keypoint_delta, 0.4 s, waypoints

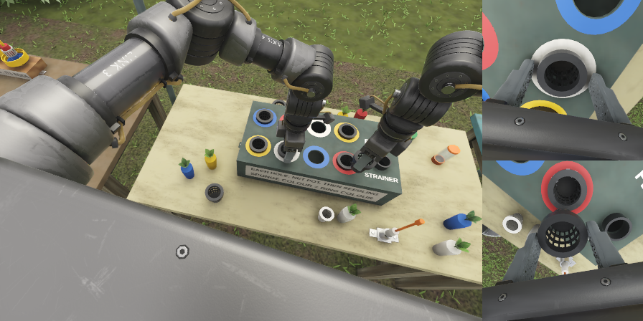R 329 528 301, 0 100 0, 72 0 69, 57. L 142 599 374, 0 100 0, -9 0 -100, 68. Base. Camera 718, 0 87 49, 100 0 0

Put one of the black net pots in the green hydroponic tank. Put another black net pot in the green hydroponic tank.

R466502518503499503496499496 L459468480500500500503500500 B500500500
